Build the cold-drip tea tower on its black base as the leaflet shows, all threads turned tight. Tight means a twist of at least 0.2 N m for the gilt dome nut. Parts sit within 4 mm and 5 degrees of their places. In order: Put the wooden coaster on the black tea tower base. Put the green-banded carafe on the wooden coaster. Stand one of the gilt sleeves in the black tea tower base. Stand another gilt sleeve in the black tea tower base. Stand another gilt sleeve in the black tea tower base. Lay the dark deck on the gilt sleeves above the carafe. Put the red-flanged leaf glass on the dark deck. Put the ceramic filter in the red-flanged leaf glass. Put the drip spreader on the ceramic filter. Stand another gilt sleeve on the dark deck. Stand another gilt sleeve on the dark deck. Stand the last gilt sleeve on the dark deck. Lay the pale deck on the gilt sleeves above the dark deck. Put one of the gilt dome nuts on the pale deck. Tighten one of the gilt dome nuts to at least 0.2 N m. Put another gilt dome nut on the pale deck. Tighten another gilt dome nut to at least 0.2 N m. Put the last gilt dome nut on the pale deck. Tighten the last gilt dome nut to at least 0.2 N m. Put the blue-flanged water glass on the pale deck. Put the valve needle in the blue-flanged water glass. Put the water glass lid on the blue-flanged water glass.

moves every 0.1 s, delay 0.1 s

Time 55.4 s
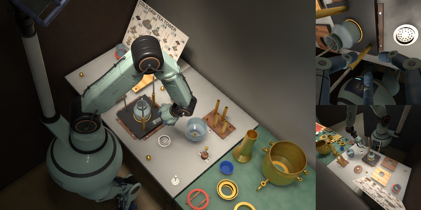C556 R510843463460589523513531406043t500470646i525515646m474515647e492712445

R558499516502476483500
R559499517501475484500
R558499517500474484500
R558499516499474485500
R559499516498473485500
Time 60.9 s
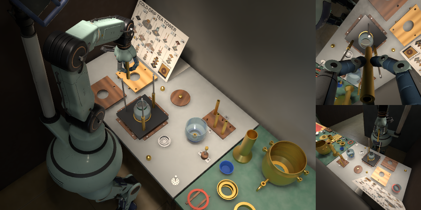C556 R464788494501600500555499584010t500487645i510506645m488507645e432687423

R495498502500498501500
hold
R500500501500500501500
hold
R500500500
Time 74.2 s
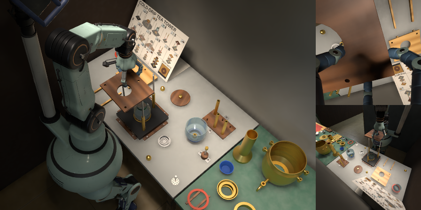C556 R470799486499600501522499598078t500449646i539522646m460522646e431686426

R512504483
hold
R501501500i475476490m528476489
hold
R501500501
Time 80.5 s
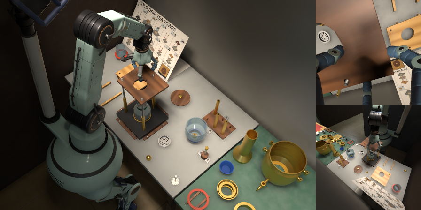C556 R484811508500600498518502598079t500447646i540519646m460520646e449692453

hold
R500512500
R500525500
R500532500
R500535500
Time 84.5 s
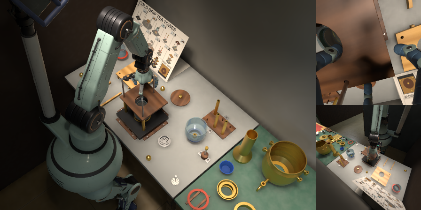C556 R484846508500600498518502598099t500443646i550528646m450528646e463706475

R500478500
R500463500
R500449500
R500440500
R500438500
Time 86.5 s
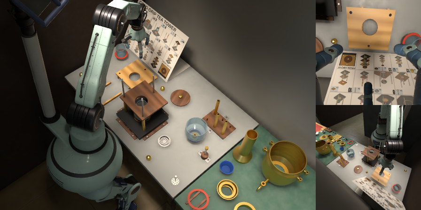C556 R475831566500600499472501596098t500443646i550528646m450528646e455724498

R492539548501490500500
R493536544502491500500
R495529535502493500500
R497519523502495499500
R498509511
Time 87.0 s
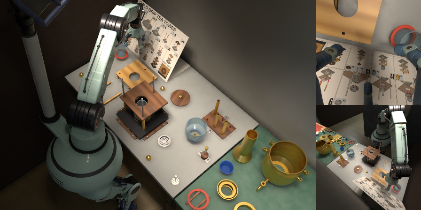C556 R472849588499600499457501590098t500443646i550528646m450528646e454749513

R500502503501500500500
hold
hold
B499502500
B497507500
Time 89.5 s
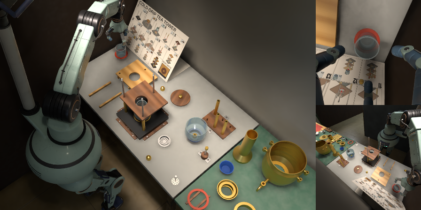C556 R447850600500600500456500590089t500447646i545526646m455526646e429750523

R500502499t500505500i496497500m504497500
R500516497t500505500i496498500m504498500
R500532495m504498500
R500538496t500505500i496498500m504498500
R500534498t500505500i496498500m504498500
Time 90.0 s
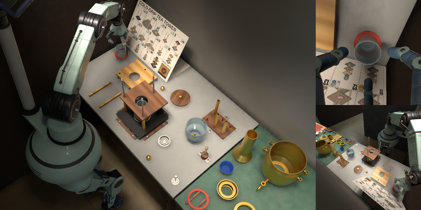C556 R447859598500600500456500590074t500454646i539522646m461522647e430755525

R500520499t500505500i496498500m504497500
Rt500505500i496498500m504497500
R500500500t500505500i496498500m504497500
Rt500505500i496498500m505498500
Rt500505500i496498500m505498500
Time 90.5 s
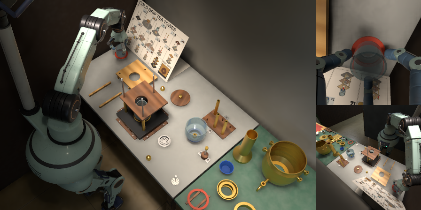C556 R447866598500600500456500590061t500461646i534520647m466519647e430759526

Rt500501500i496497500m505498500
Rt500503499i496497499m505497499
Rt500510497i488493496m512493496
Rt500517495i480489492m520488492
Rt500517495i479488492m521488492
hold
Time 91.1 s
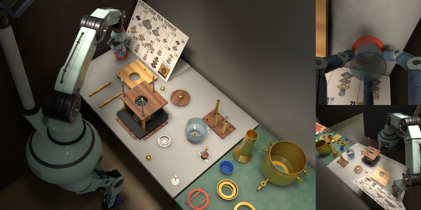C556 R447866598500600500456500590055t500464646i531518646m469517646e430759526

hold
R501485497
R503470491500501500500
R508463476500504500500
R512464461500506500500
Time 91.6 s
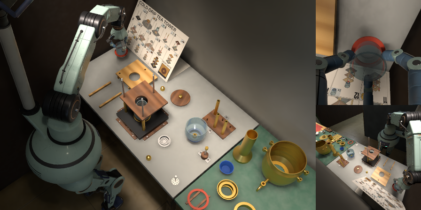C556 R448856593500600500459500591055t500464646i531518646m469517646e431747522

R515464453500507500500
R515464450499508500500
R516464448499509500500
R517465447499510500500
R517466447499511501500
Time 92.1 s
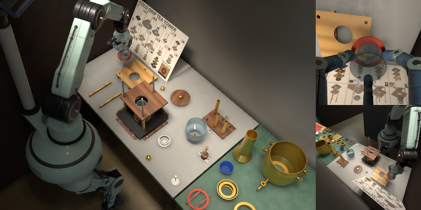C556 R457837566501600501474499596055t500464646i531518646m469517646e434718502

R516467448498512501500
R516466447498512500500
R517465447499511500500
R517466447499511500500
R517466447499512500500
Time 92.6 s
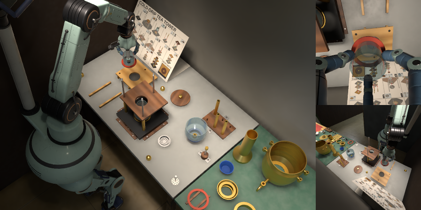C556 R466818537500600501495499600055t500464646i531518646m469517646e432700478

R516466448499512500500
R516467448498511500500
R517466447498511501500
R517467447499512501500
R517472445499514500500
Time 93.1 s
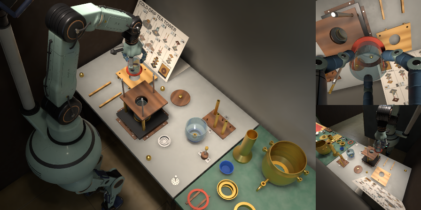C556 R474800508500600501517499599055t500464646i531518646m469517646e423690456

R517480445499514500500
R514500455499513500500
R510521467498511500500
R507541482
R503552495
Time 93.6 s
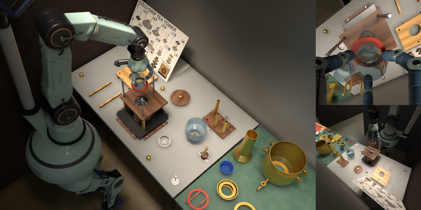C556 R480805487500600501537500593055t500464646i531518646m469517646e422689452

R501548500
R500535500
R499519500
hold
hold
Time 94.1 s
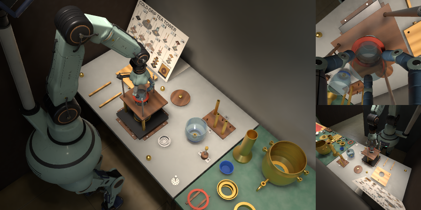C556 R481821487500600500537500593055t500464646i531518646m469517646e432693458

Ri481487493
R500501500
R500508502
R501515503
R501517502
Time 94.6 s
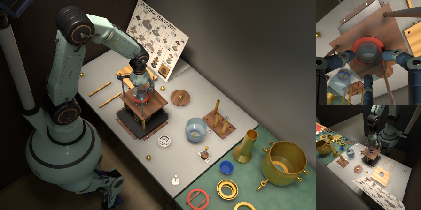C556 R481824488500600500537500593055t500464646i531518646m469517646e434694460

R500516501
R500514500
R500513500
R500508500
hold
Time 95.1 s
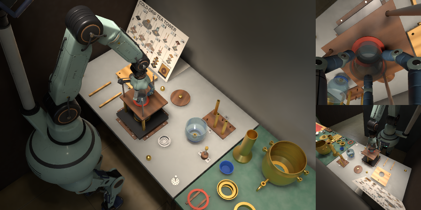C556 R481832488500600500537500593055t500464646i531518646m469517646e439697463

hold
R500501500t500512496i485491495m515491494
R500502500t500504499i495497499m505497499
Rt500499500i501500500m499501500
R500499500t500497500i503502500m497502500
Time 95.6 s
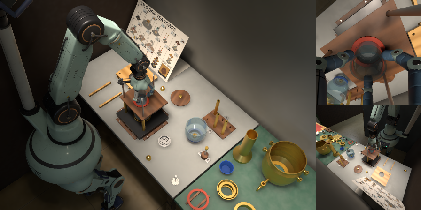C556 R481832488500600500537500593057t500463646i532518646m468518647e440697463

R500492500t500495500i504502500m496503500
R500486500t500489500i509505500m490506500
R500484500t500492500i507504500m492505500
R500486500m495503500
R500492500
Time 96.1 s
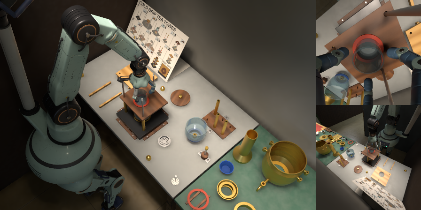C556 R481826488500600500537500593077t500453646i540523646m459523647e435694460

R500498500
hold
hold
R500485500t500506500i495497500m505497500
R500468500t500512500i490494500m510494500
R499453499t500512500i490494500m510494500
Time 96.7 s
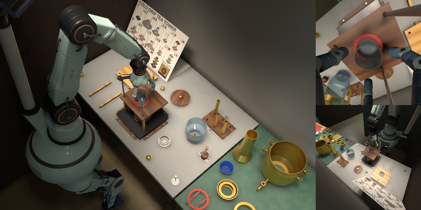C556 R481820488500600500537500593073t500455646i539522646m461522647e430692457

R500445498500501500500t500512500i490494500m511494500
R504447492500504500500t500502500i496498500m504498499
R509458483500507500500t500511497i485492496m515492495
R516480469500512501500t500502500i498499500m503499500
R523501456500517501500t500512497i486492495m514492495
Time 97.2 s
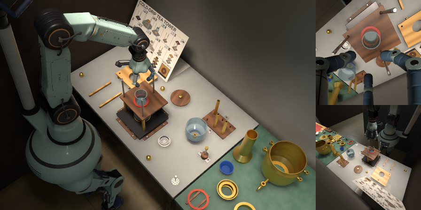C556 R483795483501600501544499590040t500471645i524514645m476514645e417688448

R526516450499520500500t500499502i503502502m497502502
R525525449499520500500t500506498i491495497m509495497
R523531451499519500500t500495502i506504503m493504503
R521536453499518500500t500497501
R521539453499518499500
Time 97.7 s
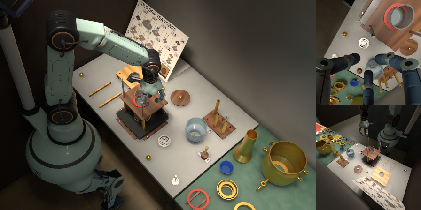C556 R496806456499600501573500569032t500474645i520512645m480512645e431691448

R520540453499517499500
R519539454499515499500
R520540454499515499500
R520539454499515500500
R519540453499514500500
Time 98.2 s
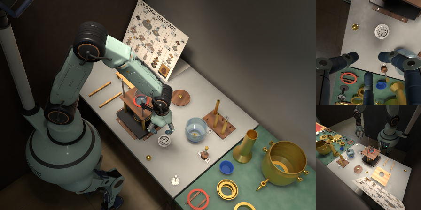C556 R507827431500600501590500544042t500471646i525515647m475515646e454700440

R520540453499514499500
R519539454499514499500
R518539455499513499500
R518538456499513499500
R515531464499511499500
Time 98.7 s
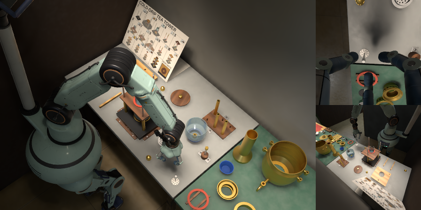C556 R517848406499600501598500520042t500471646i525515647m475515646e473717425

R511523474499508499500
R505513487
R501505496
hold
R500500500500501500500
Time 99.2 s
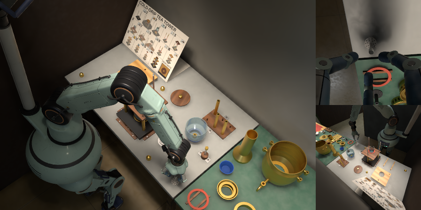C556 R521856397500600500599500511042t500471646i525515647m475515646e477723420

hold
hold
R502511503t500504500i496497500m504498500
R503523505
R502527504t500504500i496497500m504497500
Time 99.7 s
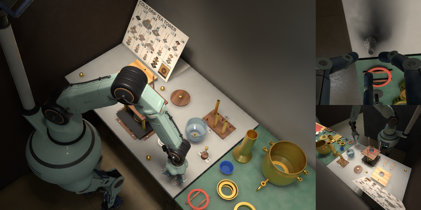C556 R522860398500600500600500510038t500473646i523514647m476514646e479726420

R501523502t500504500i496497500m504497500
R500513501t500504500i496498500m504497500
Rt500504500i495498500m504498500
R500500500t500504500i495498500m504498500
Rt500504500i495498500m504498500
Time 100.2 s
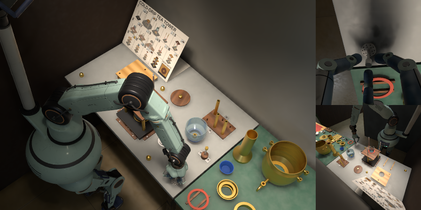C556 R522868398500600500600500510025t500479646i517510647m482511646e482731419

Rt500504500i496497500m504498500
Rt500504500i496497500m504497500
Rt500504500i495497500m504497500
Rt500504500i495497500m504497500
Rt500504500m504498500
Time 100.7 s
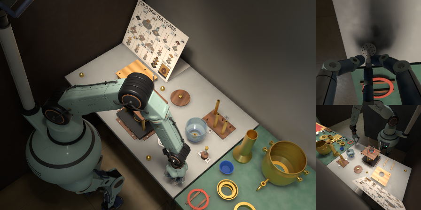C556 R522868398500600500600500510012t500485646i511506647m487507647e482731419

Rt500504500m504498500
Rt500503498i494497496m505497497
Rt500507495i488493492m511494493
hold
Ri490494494m510495494
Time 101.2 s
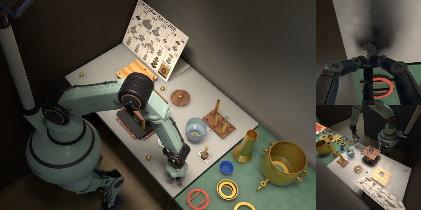C556 R522868398500600500600500510007t500487646i509505646m490505646e482731419

Rt500507497
hold
hold
hold
R499485503500498500500
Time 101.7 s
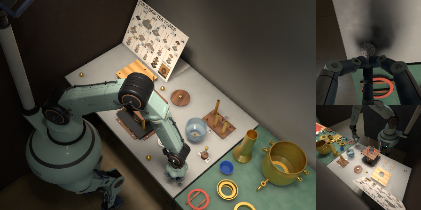C556 R522868398500600500600500510007t500487646i509505646m490505646e482731419

R497469510500496500500
R491462525499492500500
R485463539500488500500i489494494m510495494
R482462547500485500500
R481462549500484501500t500509496i488493493m512494493
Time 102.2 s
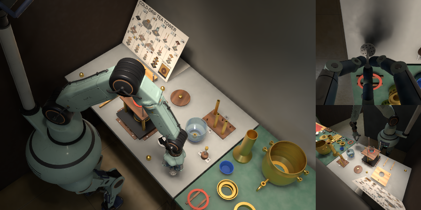C556 R517851411501600500597499524007t500487646i509505646m490505646e471714431

R481461551500483501500t500510495i487492492m513493492
R482461551501483501500t500511495i486492491m514493492
R481461551501484501500
R481461551501484501500t500510495
R482462550501483501500
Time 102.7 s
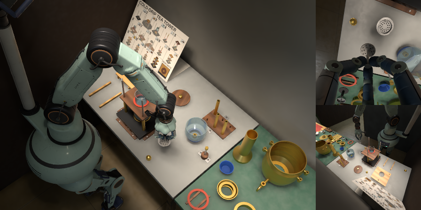C556 R507829438501600499585500553006t500488646i509505646m490505646e450698446

R482461551500483501500
R481461550500484501500
R481461550501484501500
R479460548501483501500
R476459546501483501500
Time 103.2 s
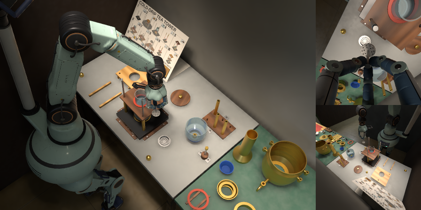C556 R497808465501600499565500576006t500488646i509505646m490505646e428690451

R471465545501482501500
R468477542501481501500
R474502532501485501500
R483526521501491501500
R492536511501495501500
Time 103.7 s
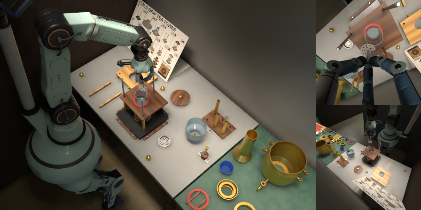C556 R483797485501600499540500592006t500488646i509505646m490505646e419688449

R497533504
R499519500
hold
R500500500t500508496i489493493m511494493
Rt500507497i491494495m509495495
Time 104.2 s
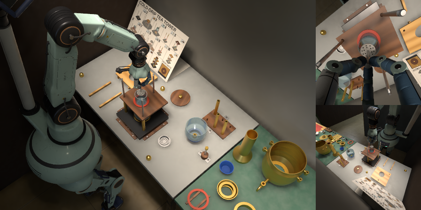C556 R481810488500600500536500593006t500488646i509505646m490505646e425690454

hold
hold
hold
R501500500
hold
hold
